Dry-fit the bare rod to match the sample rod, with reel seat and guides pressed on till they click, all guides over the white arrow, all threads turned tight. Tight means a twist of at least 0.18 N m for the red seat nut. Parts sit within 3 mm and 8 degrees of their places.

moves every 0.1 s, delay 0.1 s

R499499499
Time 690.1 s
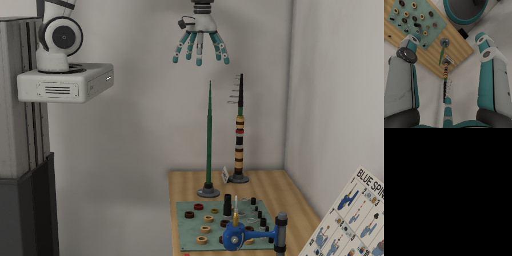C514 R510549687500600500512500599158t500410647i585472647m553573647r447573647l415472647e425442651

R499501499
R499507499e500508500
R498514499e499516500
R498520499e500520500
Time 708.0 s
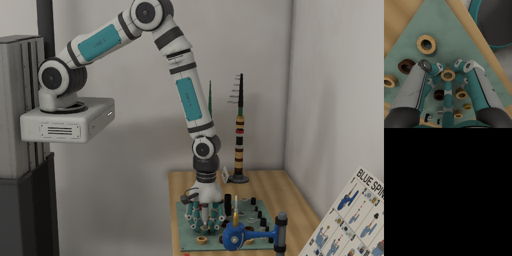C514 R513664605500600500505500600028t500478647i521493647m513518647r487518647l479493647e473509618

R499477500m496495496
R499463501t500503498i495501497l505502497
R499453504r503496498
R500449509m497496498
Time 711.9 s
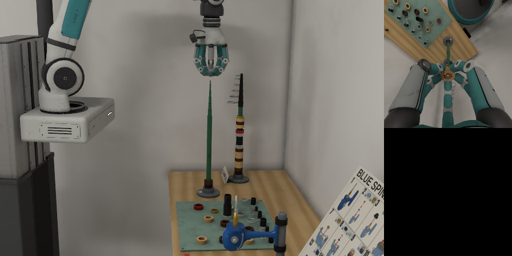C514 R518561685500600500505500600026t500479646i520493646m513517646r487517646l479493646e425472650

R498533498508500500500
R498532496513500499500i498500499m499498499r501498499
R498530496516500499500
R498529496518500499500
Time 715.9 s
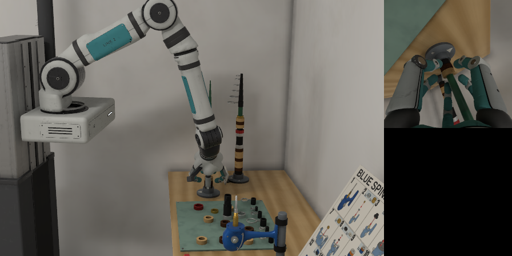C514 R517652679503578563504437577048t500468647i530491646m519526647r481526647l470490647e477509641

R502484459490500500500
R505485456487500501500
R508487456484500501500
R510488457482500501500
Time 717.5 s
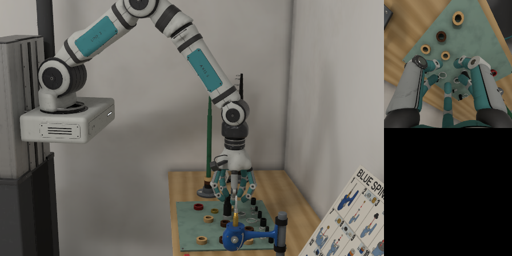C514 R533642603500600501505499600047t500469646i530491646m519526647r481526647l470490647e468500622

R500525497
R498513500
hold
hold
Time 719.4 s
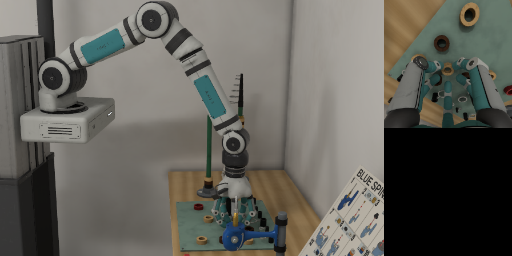C514 R533661602500600500505500600038t500473646i526491646m516522646r484522646l475492646e477513619

R499509500t500499500i501500500m500501500r500501500l499500500
R499502500t500502499i497501499m498497499r502497499l503501499
Rt500499501i501500501m501502501r499501501l497499501
Rt500500501m501501501l499500501
Rt500503501i498500501m499498501r501498501l502501501
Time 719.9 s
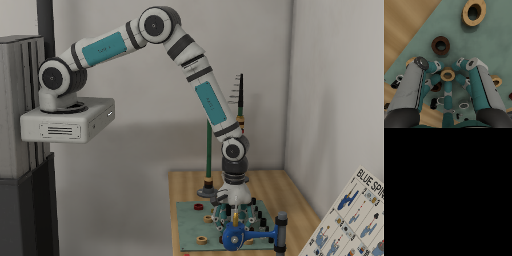C514 R533664602500600500505500600036t500473646i525492646m515521646r485521646l476492646e478517618

Rt500505501i497501501
Rt500505500i496501500m497497500r503496500l504501500
Rt500505500i495502500m497496500r503496500l504501500
Ri495502500r503496500l504501500
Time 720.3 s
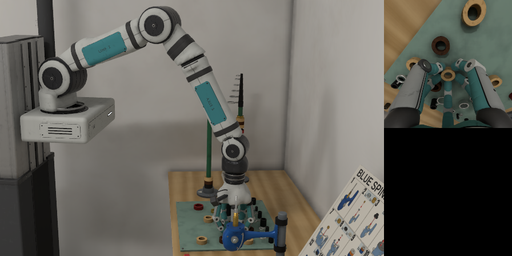C514 R533664602500600500505500600029t500477647i523493647m513519646r487519647l478493646e478517618

Rt500504498i497501498m498497498r502497498l503501498
Rt500504497i496501497m497496497r503496497l504501497
hold
hold
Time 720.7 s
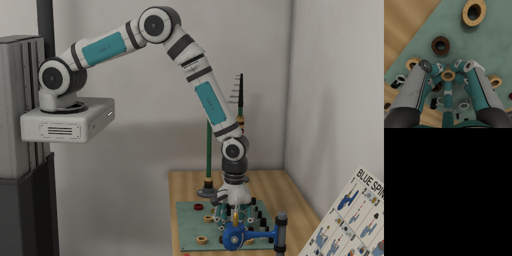C514 R533664602500600500505500600027t500479646i521493646m513518646r487518646l480494646e478517618

R499497500
R499488500
R499476500
R499462501
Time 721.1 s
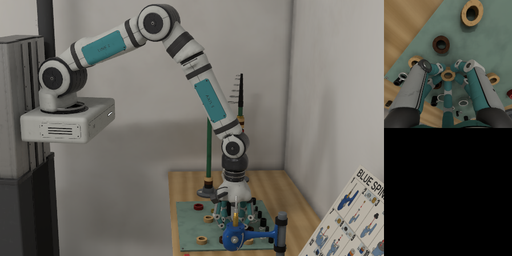C514 R533661602500600500505500600027t500479646i521493646m513517646r487518646l480493645e478515618

R498453504
R497448510500499501500
R497448515
R495451522
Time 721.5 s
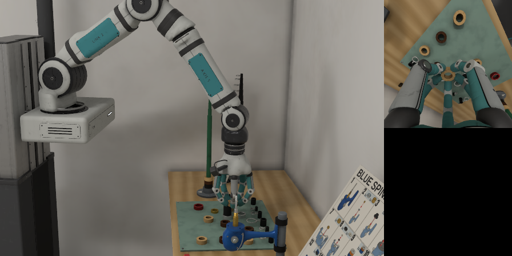C514 R533640605500600500504500600027t500479646i521493646m513517646r487518646l480493645e470502622

R493454528
R493456532
R493457533
R493458534m496496497r504496497
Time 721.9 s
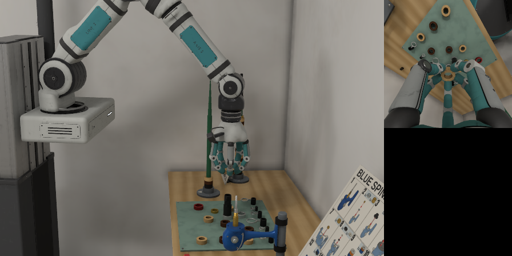C514 R530620618500600500504500600027t500479646i521493646m513517646r487518646l480493645e458489630

R493458534
R492458534
R492458533
R493458533
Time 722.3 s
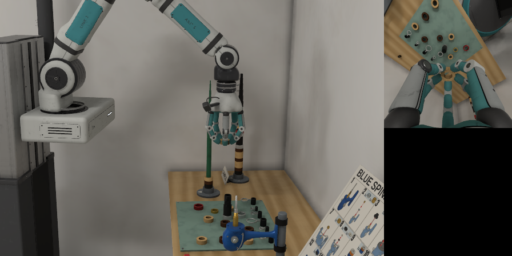C514 R527602634500600500504500600027t500479646i521493646m513517646r487517646l480493645e446480638

R493458534
R493458534
R493458533
R492458533
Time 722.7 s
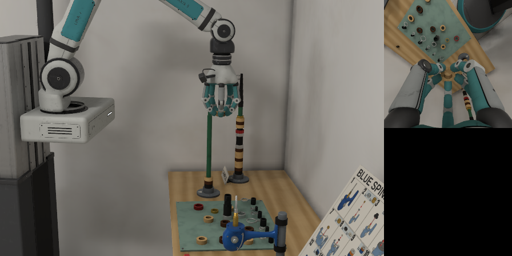C514 R524583649500600500504500600027t500479646i521493646m513517646r487517646l480493645e435474643

R492459534
R492460535
R492463537
R491472541
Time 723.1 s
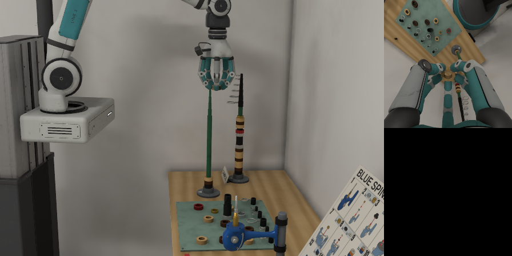C514 R521565665500600500504500600027t500479646i521493646m513517646r487517646l480493645e427472645

R490482542
R491491536
R493497527m497496498r503496498l503502499
R497500514
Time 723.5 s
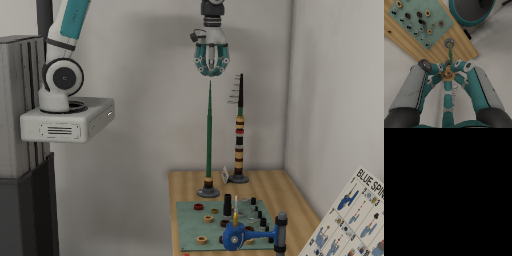C514 R518559682500600500504500600027t500479646i521493646m513517646r487517646l480493645e425471649

hold
R499499498
hold
hold
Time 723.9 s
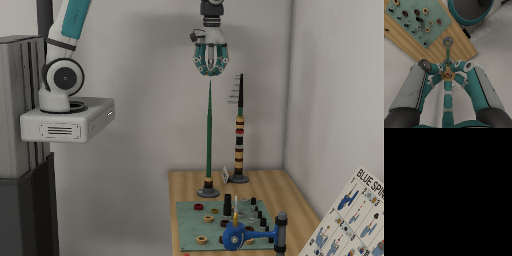C514 R518559685500600500504500600027t500479646i521493646m513517646r487517646l480494646e425472649

hold
R499510500i498500499m497497498l502501499
R499522500t500503499r502497498
R499531499504501500500m498498499
R498535497509501499500i499500500r502498499l501501500
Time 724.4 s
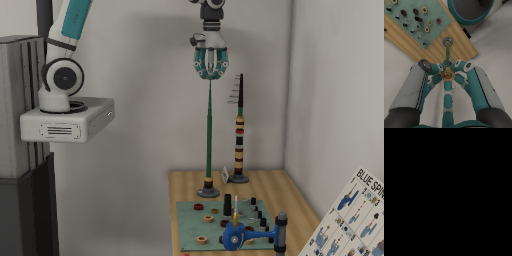C514 R518564685500600500504500600027t500479646i521493646m513517646r487517646l480494646e426472650

R498534496514500499500t500503499
R498531495518499499500l501500500
R498529495519500499500m498498499
R498525495519500499500t500502499
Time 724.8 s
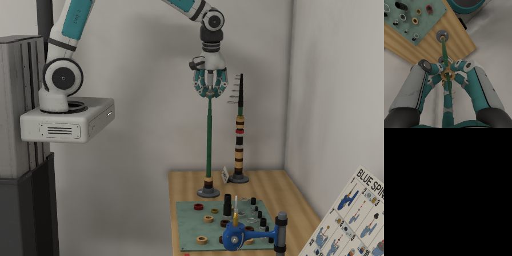C514 R518579685500598520504480598027t500478647i521493646m513518646r487518646l479494646e429473648

R499515495519500499500
R499506495519500499500
R498501496518500499500r501498499
R498501496518500499500
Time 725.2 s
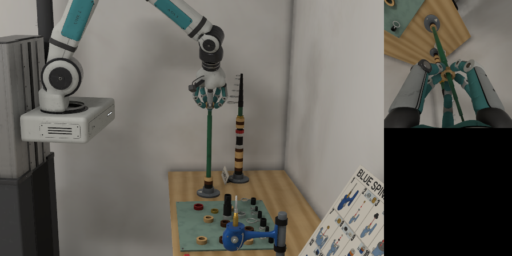C514 R518587684501588547504453588028t500478647i521493646m513518646r487518646l479493646e433474644

R498501496519500499500i499500500
R498502496519500499500
R499501496519500499500
R499503496518501499500
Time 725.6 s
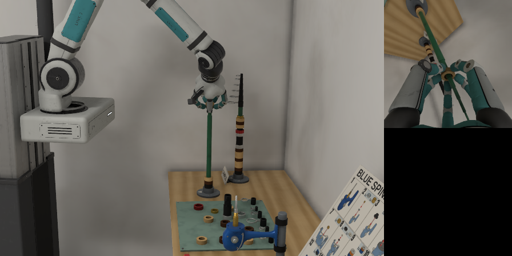C514 R517587683503572570503430572029t500479646i521493646m513519646r486519647l479493646e438476640

R499512497512500499500i500501499r504497498l501501499
R498522499506500500500
R498527500i499501499m500499499r501498499l501500499
R498528499500500500500t500501500r500499500
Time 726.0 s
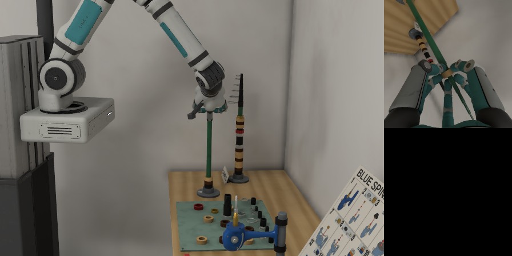C514 R518592683504557582503418557025t500480646i521494646m512517646r488517645l480494646e447480637

R498530499498500500500
R499533500496500500500
R499542500493500500500
R499549500492500500500
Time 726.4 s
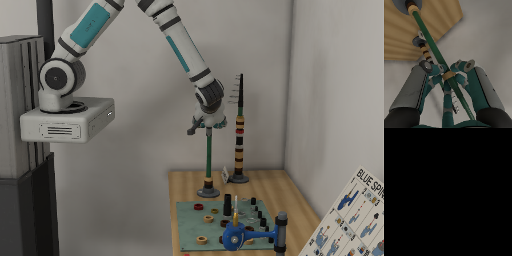C514 R518606683504559580503419559027t500481646i520494645m514518646r486518646l480493645e456486637

R499552500491500500500
R499552500491500500500i499500500
R498551500491500500500
R498548499491501500500
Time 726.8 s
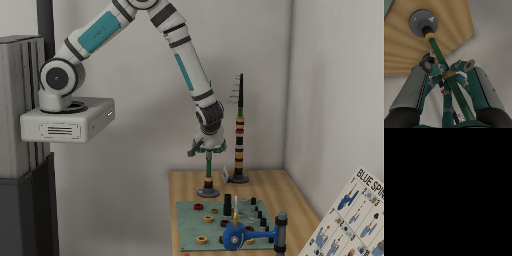C514 R518629683503569572503427569026t500481646i520493645m514518646r487517646l480493645e467496639

R498539499493501500500
R498528499495500500500
R499516499t500497500i502499500m500501500r500501499l498500500
R499507500t500491501i507498501m503505501r497505500l493498501
